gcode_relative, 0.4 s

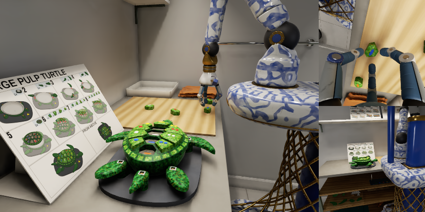R 303 -138 858, -1 1 -100, 98 -22 -1, 41, tips 0 -29 147, 25 15 147, -25 15 147. Base. Camera 301 887 1149, 22 -93 -29, -97 -23 -1

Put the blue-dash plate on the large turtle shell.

G91 G1 X-0.5 Y-0.2 Z-21.3 A-0.5 B0.1 C0.5 S41.4
